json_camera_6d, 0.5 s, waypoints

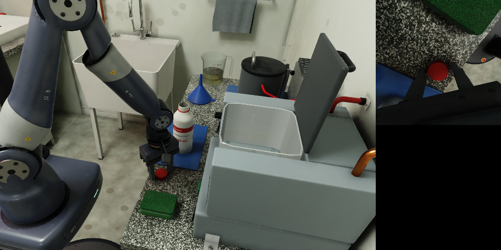R -86 150 838, -2 80 61, -82 33 -47, 53. Camera 646, 3 -80 -60
{"arm": {"position": [-0.086, 0.150, 0.838], "rotation": [0.573, 0.506, -0.644, -0.819, 0.333, -0.467], "gripper": 0.053}}

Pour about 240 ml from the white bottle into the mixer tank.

{"arm": {"position": [-0.111, 0.111, 0.839], "rotation": [0.606, 0.360, -0.710, -0.791, 0.369, -0.488], "gripper": 0.085}}
